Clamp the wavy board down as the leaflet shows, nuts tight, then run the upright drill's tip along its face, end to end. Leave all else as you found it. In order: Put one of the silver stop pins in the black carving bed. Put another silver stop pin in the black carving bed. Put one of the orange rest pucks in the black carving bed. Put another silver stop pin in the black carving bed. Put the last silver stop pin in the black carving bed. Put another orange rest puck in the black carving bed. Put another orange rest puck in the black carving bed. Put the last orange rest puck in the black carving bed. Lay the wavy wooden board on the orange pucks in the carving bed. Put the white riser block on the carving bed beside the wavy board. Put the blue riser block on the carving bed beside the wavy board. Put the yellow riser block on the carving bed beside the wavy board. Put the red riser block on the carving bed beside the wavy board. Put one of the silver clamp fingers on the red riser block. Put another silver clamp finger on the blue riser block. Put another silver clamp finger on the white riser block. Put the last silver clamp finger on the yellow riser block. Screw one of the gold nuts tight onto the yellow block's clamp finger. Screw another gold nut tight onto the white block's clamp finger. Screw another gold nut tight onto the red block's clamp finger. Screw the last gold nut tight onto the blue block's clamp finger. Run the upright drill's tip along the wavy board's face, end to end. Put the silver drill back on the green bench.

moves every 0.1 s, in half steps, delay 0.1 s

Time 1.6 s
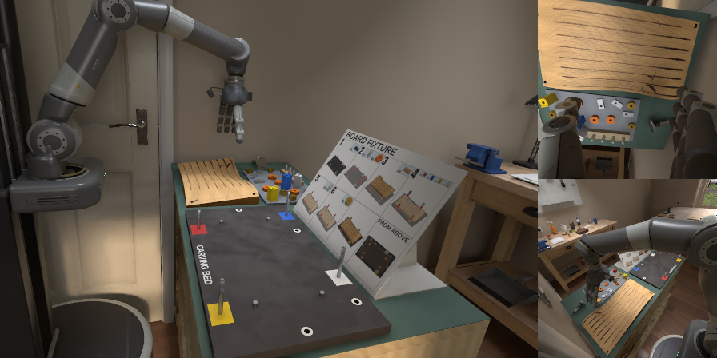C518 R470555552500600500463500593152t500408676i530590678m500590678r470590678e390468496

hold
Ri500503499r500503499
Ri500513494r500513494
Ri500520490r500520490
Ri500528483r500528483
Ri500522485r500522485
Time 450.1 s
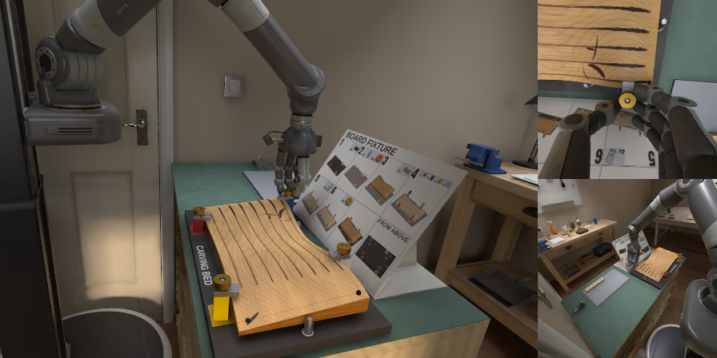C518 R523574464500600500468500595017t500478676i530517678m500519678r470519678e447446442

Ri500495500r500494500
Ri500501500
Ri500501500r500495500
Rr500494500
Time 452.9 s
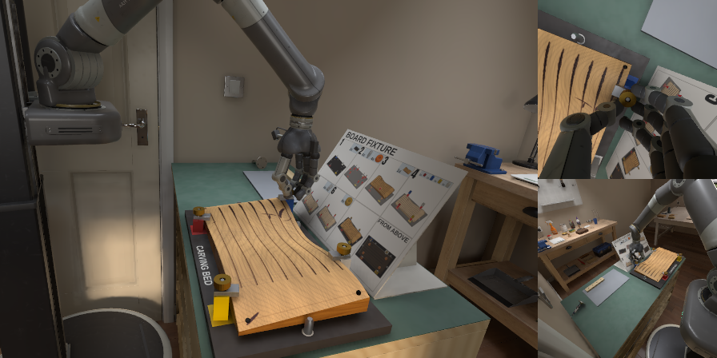C518 R522574460500600500579500561012t500482675i530514679m500517678r470497672e446442451

Rt500498500i500504500m500502500r500505501
Rt500495500i500509500m500505500r500511502
Rt500489500i500513499m500512500r500520503
Rt500488500i500510500m500509500r500522504
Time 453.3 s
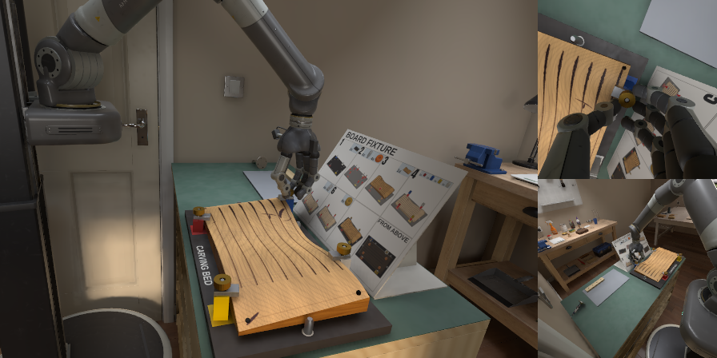C518 R522574461500600500580500560019t500477676i530518679m500519678r470502673e446442451

Rt500491500i500505500m500505500r500518504
R500500498t500499500r500511502
Rt500503500r500506501
hold
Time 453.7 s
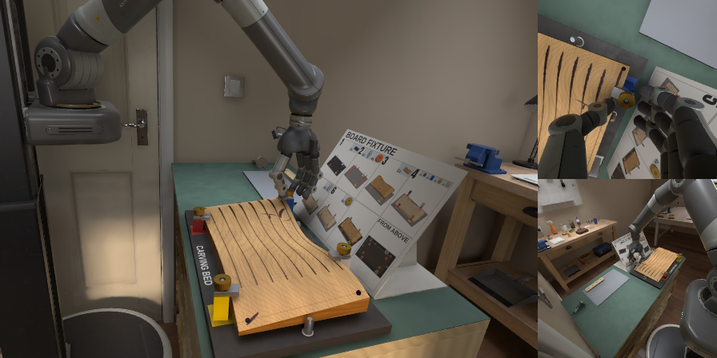C518 R522574461500600500580500560038t500467676i530527678m500528678r470524677e446442452

hold
hold
hold
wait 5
R503500504500454500500
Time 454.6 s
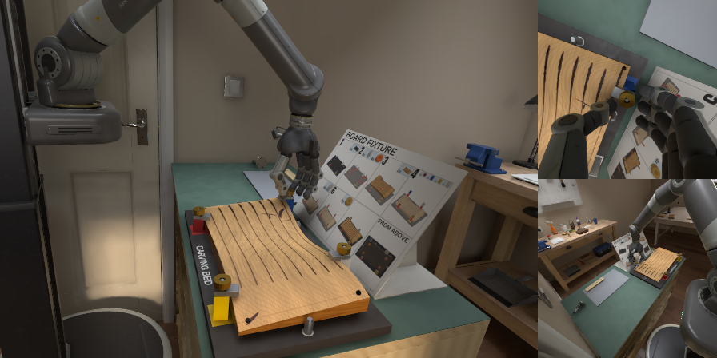C518 R522574461500600500580500560034t500470676i530527678m500528678r470527678e446442451

R506498509500408500500
R506498509500392500500e501512463
R502498510500390500500
R500498510500390500500
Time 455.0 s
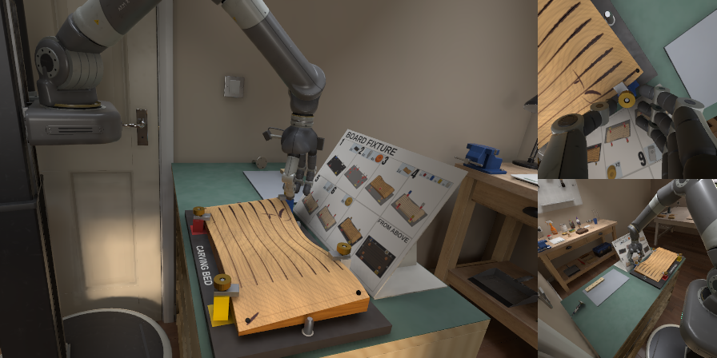C518 R523573462500600500526500596034t500470676i530527678m500528678r470527678e447444447

R499498513500400500500t500503500i500495499m500497500r500497500
R500502508500438500500t500504500i500494499m500496500r500496500
R500506502t500504500m500496500
R500504500500498500500t500504500i500496500m500496500r500496500
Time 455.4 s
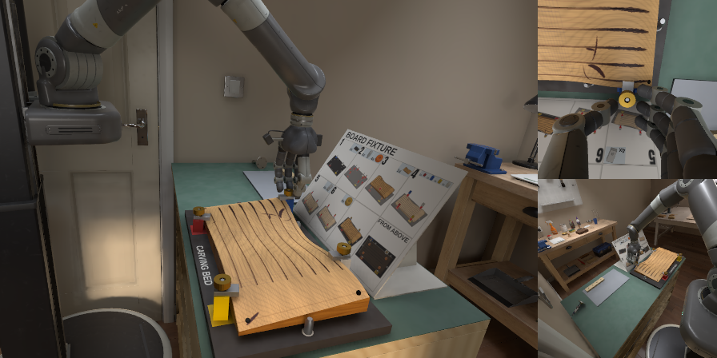C518 R523573464500600500469500595030t500472676i530524678m500526678r470525678e447445442

Rt500504500i500496500m500496500r500496500
Rt500504500i500496500m500496500r500496500
Rt500504500i500496500m500496500r500496500
Rt500504500i500496500m500496500r500496500
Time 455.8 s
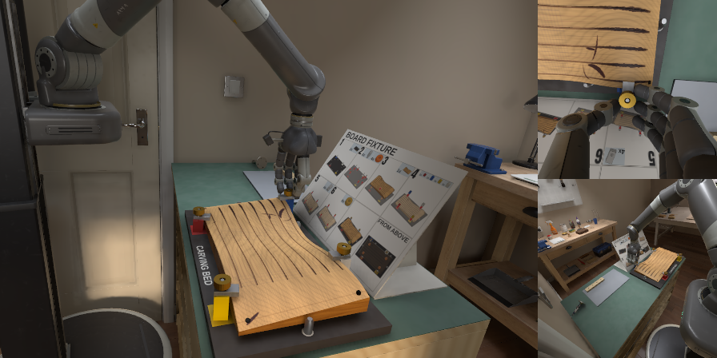C518 R523574464500600500468500595020t500477676i530519678m500521678r470520678e447446442

Rt500499500i500496500m500496500r500496500
Ri500496500m500501500r500496500
Ri500496500r500496500
Ri500496500r500496500
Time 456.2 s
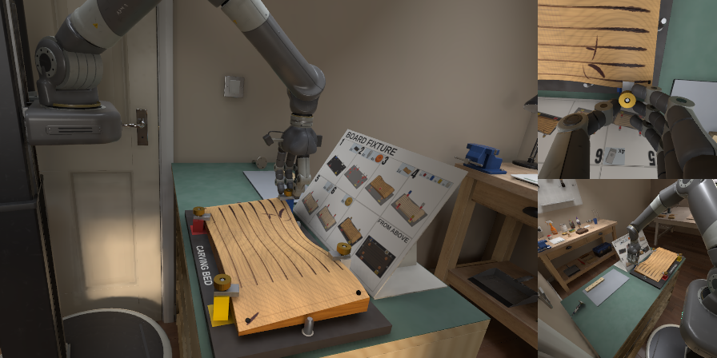C518 R523574464500600500468500595019t500477676i530515678m500519678r470516678e447446442

R500500500500502500500i500501500r500496500
R500500498500516500500r500496500
R501500496500530500500r500496500
R501500496500534500500r500496500
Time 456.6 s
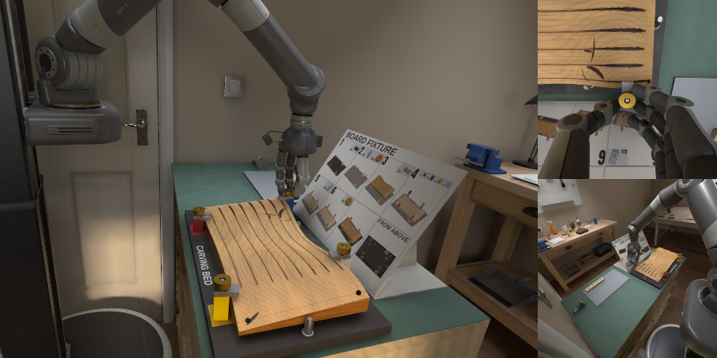C518 R523574464500600500476500597021t500476676i530515678m500520678r470511678e447446442

R501500496500536500500r500501500
R499500496500536500500t500511496i500494498m500494498r500496498
R499498496500536500500t500521491i500488495m500489496r500491495
R500498498500536500500t500527487i500485494m500485495r500487494
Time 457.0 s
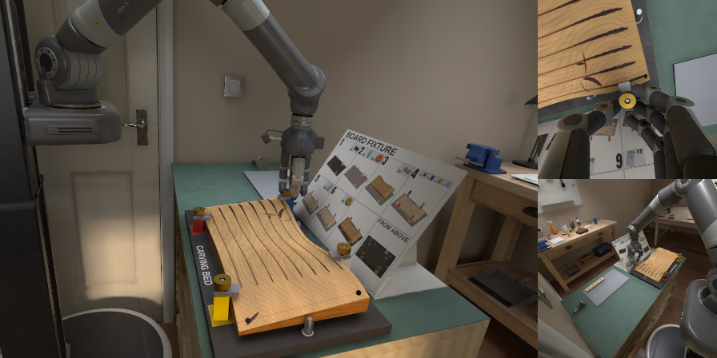C518 R523574463500600500503500600017t500479675i530514678m500519677r470508677e447445444

R500498498500536500500t500525488i500486494
R498498498500536500500t500523489i500485494m500485495
R498498500500536500500i500484494m500486495
R498498500500536500500r500499500
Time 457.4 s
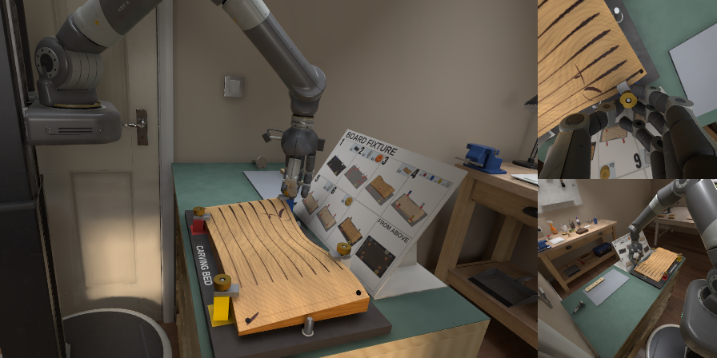C518 R523574462500600500530500595011t500483674i530514677m500517677r470497672e447444446

R496498501500538500500
R498498500500538500500
R500498500500538500500
R500498500500538500500i500487494m500483493
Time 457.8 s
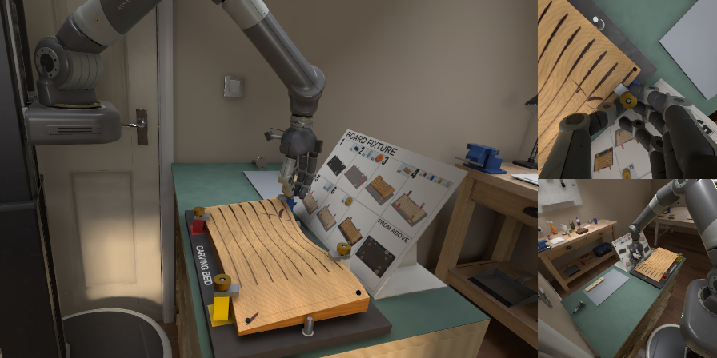C518 R523574461500600500555500584013t500482674i530511677m500519678r470496672e447443448

R500498500500538498500e497496507
R500498500498540498500
R500498502498538500500t500517493i500491496m500487495
R504498501500524500500t500506498i500497499m500495499
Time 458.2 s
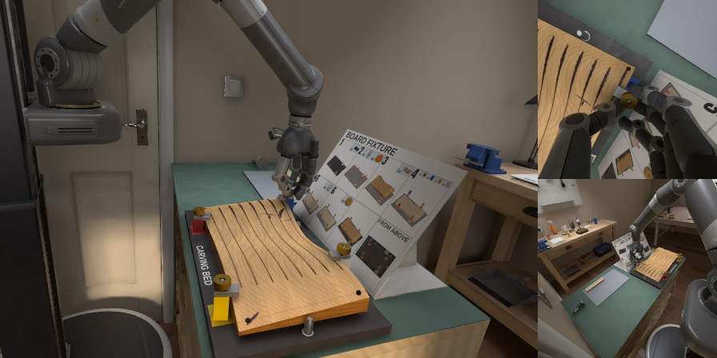C518 R522574460500600500575500566015t500482674i530510677m500521678r470496672e446442450

R507496503t500499500i500502500m500499500r500501500
Rt500499499i500504500m500500499r500502500
R506498501t500498499i500505500m500502499r500504500
R502500500500502500500t500498499i500505500m500504500r500505501
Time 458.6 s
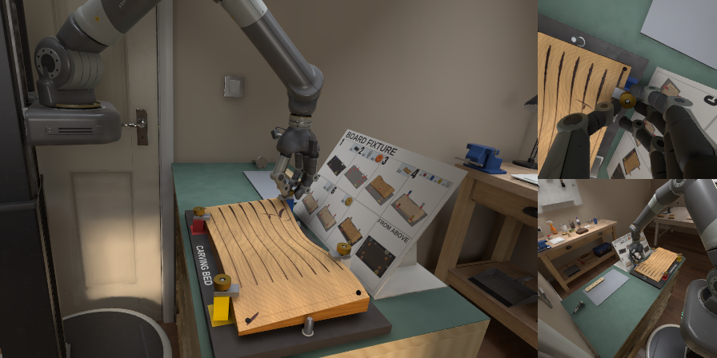C518 R522574461500600500580500560020t500478675i530513677m500521678r470497672e446442451

Rt500491501i500515501m500508501r500520504
Rt500489501i500515501m500505501r500522505
Rt500491501i500510501m500503500r500522504
Rt500498501r500514503
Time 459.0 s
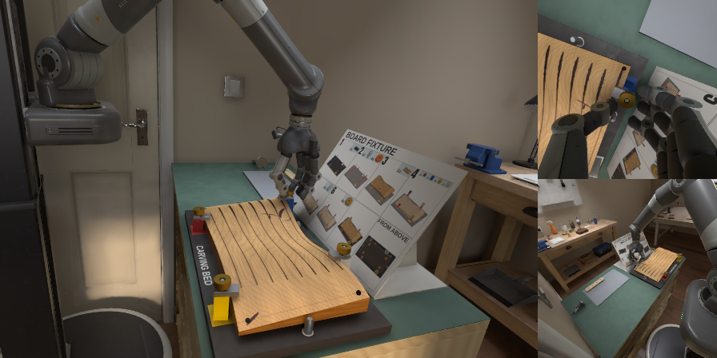C518 R522574461500600500580500560034t500470675i530526678m500527678r470516676e446442451

R500500500t500502501
Rr500504501
hold
hold
Rr500501500
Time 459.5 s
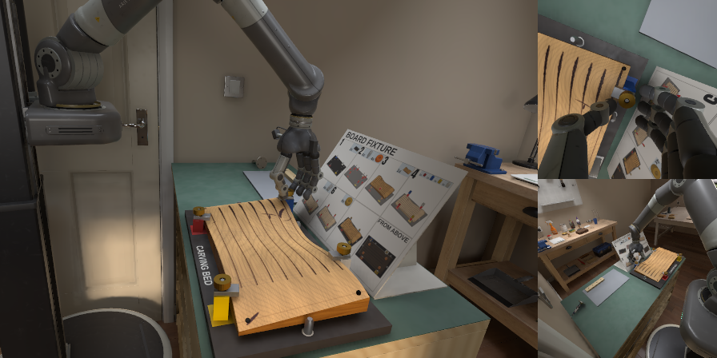C518 R522574461500600500580500560034t500470676i530528678m500528678r470527678e446442451

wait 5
R500474508t500492500i500508500m500508500r500508500
R496454521t500483500i500516500m500516500r500516500
R490464561t500483500i500517500m500517500r500517500
R484490601
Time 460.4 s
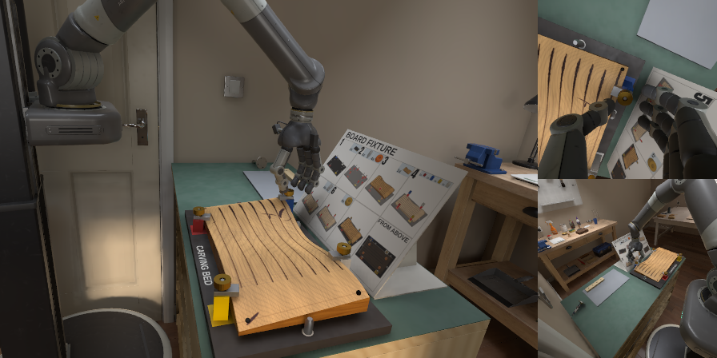C518 R522569463500600500580500560046t500465676i530534678m500534678r470534678e444439452

R487500623i500505500
R491500624m500502500
R497500623
R503500624
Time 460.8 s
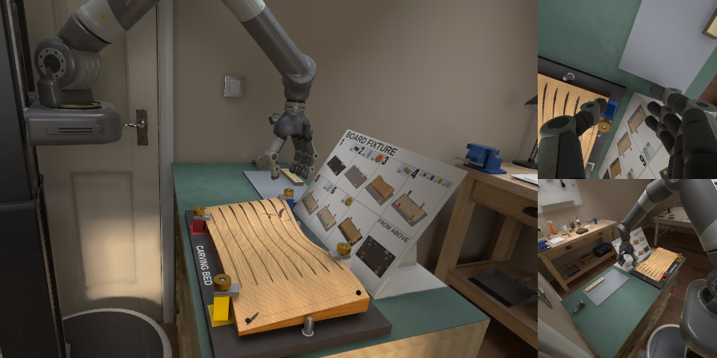C518 R519567487500600500580500560069t500453676i530545678m500545678r470545678e444438464

R508500625
R512500624502502498500e520526555
R515500621
R517500621502502500500
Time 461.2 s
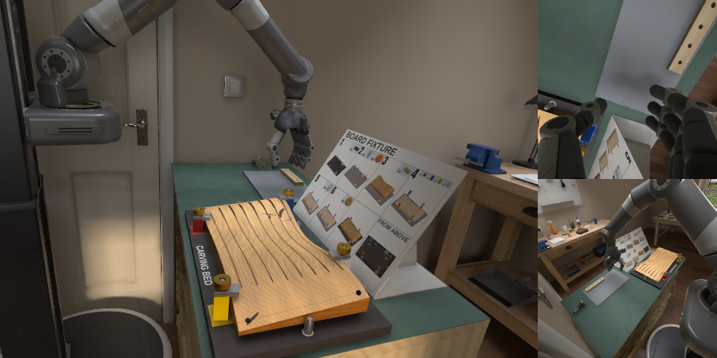C518 R521567515500600500581500559069t500453676i530545678m500545678r470545678e448443477

R512500624502502500500
R505500624502502498500
R497500621
R484500622502502498500
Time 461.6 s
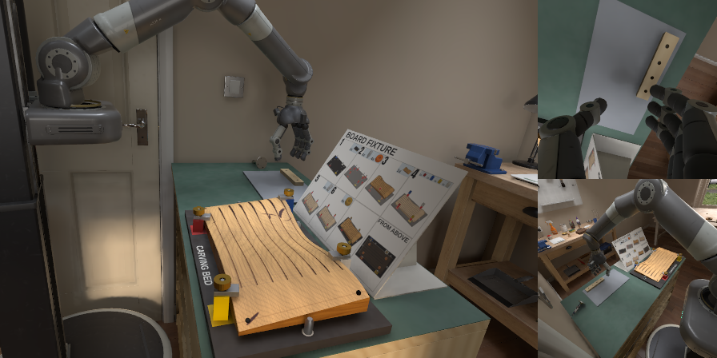C518 R523567542500600500582500558069t500453676i530545678m500545678r470545678e451451492

R470500619
R454500614502502498500
R440498606
R433502600
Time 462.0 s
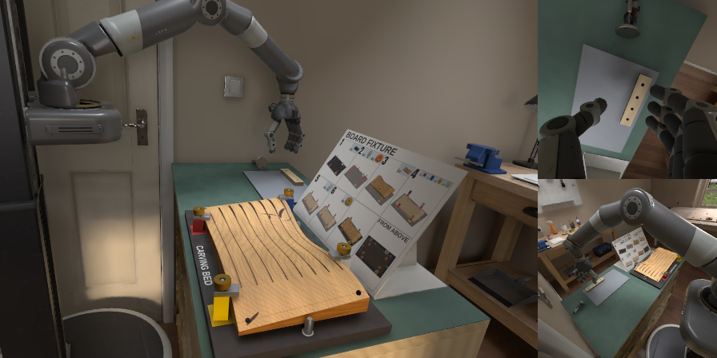C518 R517567568501600501583499556069t500453676i530545678m500545678r470545678e449458507

R431512590502500498500e476508544
R436526575
R455546548
R477556525
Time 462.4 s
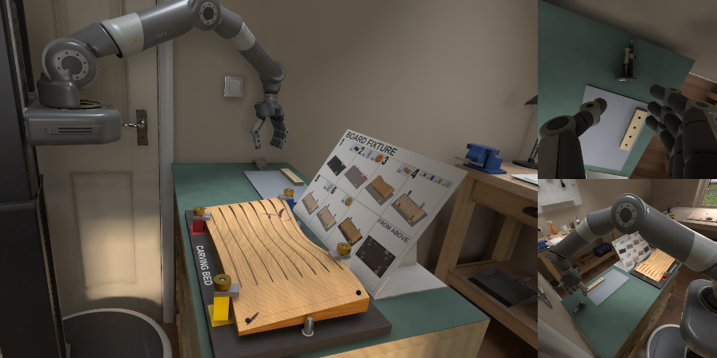C518 R502570588502600501583498556069t500453676i530545678m500545678r470545678e443460518

R493538508
R500512500
R500498498502502500500
hold
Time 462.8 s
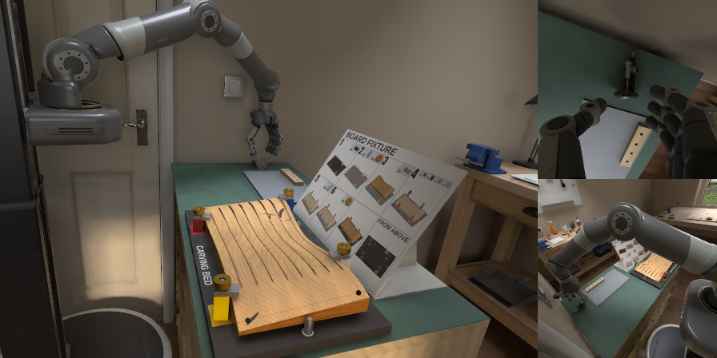C518 R499578591502600501583497556069t500453676i530545678m500545678r470545678e443464521

R500500500500500500500
hold
hold
R502520502
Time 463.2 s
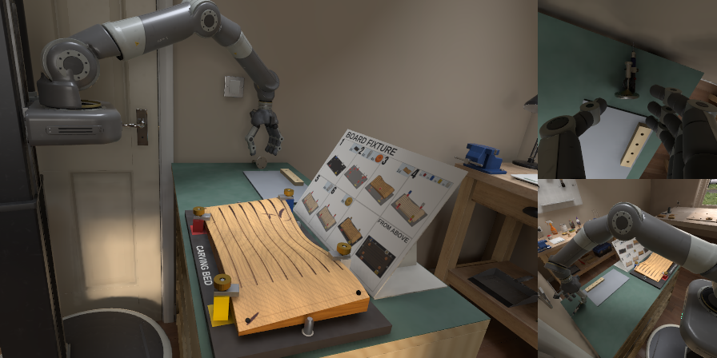C518 R499578591502600501583497556069t500453676i530545678m500545678r470545678e443464521

R505538503500502500500
R502544502
R500536500
R500532498
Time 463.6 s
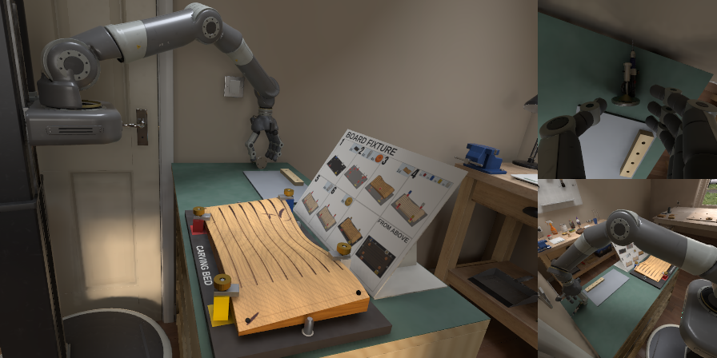C518 R499585592502600501584498555069t500453676i530545678m500545678r470545678e444468522

R500530500
R500518500
hold
hold
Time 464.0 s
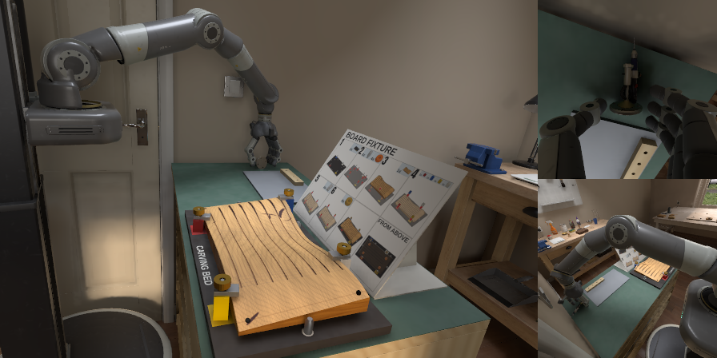C518 R499591592502600501584497555069t500453676i530545678m500545678r470545678e445471523

Rt500504500i500496500m500496500r500496500
Rt500506500i500494500m500494500r500494500
Rt500504499i500498500m500498500r500498500
R500500500t500503500i500497500m500497500r500497500
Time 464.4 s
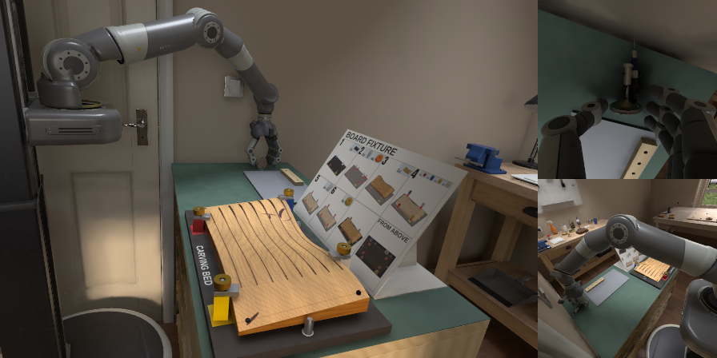C518 R499590591502600501584497555062t500456676i530541678m500542678r470542678e445471523

Rt500505500i500495500m500495500r500495500
Rt500505500
Rt500505500i500495500m500495500r500495500
Ri500498500m500499500r500499500
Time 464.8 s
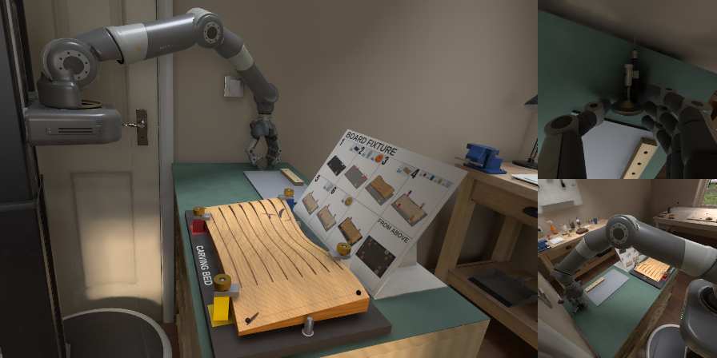C518 R499591592502600501584497555054t500460676i530537678m500538678r470537678e445471523

Rt500504499i500498499m500498499r500499499
hold
Rt500505499i500498500m500496500r500498500
Rm500495500
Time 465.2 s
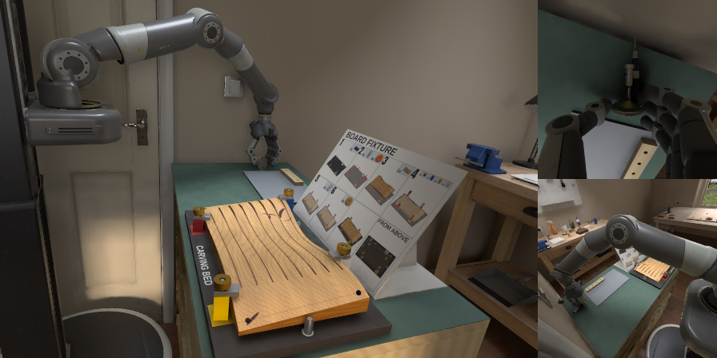C518 R499591592502600501584497555052t500462676i530535678m500538678r470536677e445471523

Ri500499500
Ri500499500m500494499r500498500
hold
R500496500i500499500
R500478500502500502500
R502458498507500505500
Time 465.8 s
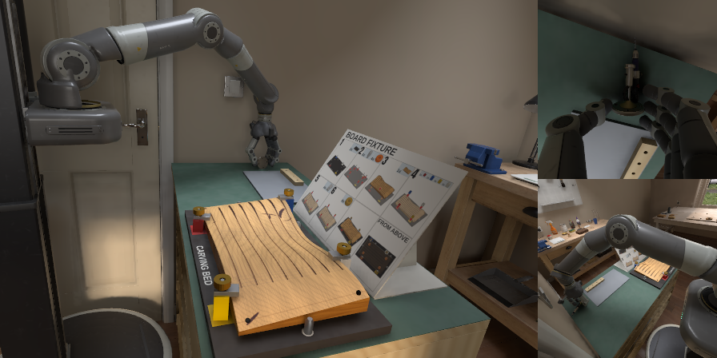C518 R499590592502600501584497555052t500463676i530533678m500538678r470534678e445471523

R502448498509500506500
R502448498508500507500
R500454498507500505500
R500460498507500505500
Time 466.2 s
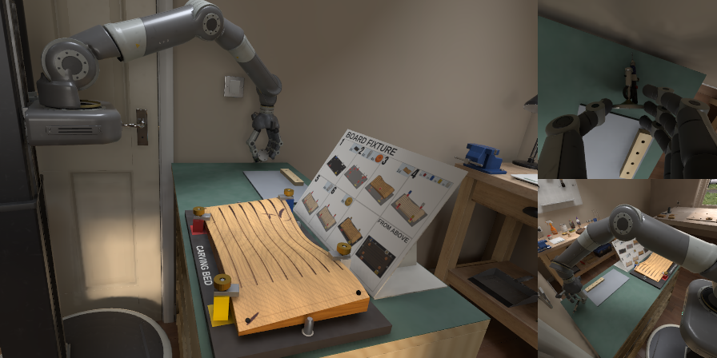C518 R499580591499600507584497555052t500463676i530533678m500538678r470533678e446465518

R500476498
R502492500
hold
hold
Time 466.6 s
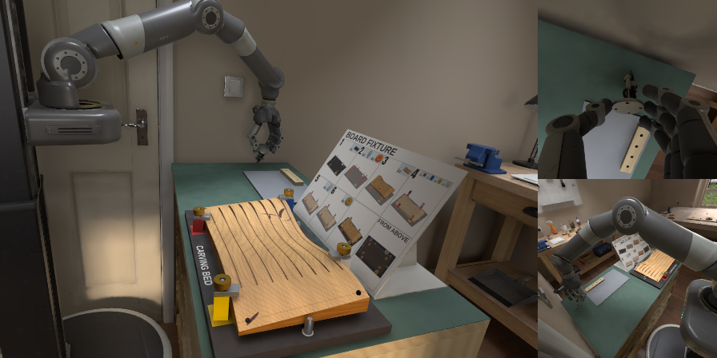C518 R499575591497599510584497555052t500463676i530533678m500538678r470533678e446462515

hold
R500494498
R500478498
R500458498
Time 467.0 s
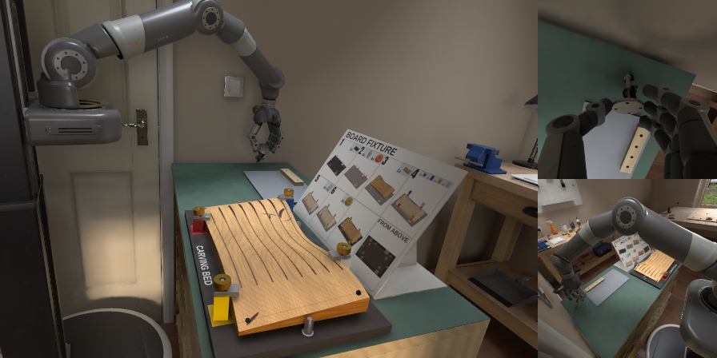C518 R499575591497599510584497555052t500463676i530533678m500538678r470533678e446462515

R497448496
R492452491t500503500
R473472469500500502500
R454490446e484442454
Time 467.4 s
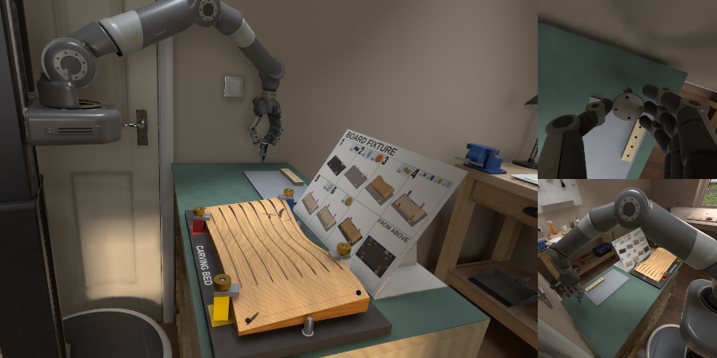C518 R499566591497599510584497555052t500463676i530533678m500538678r470533678e444456513

R443496432496502499500m500495499e475436456
R441498431491504494500e461436471
R439500435482508492500t500502499i500501500m500496499r500501500
R440500439475510487500
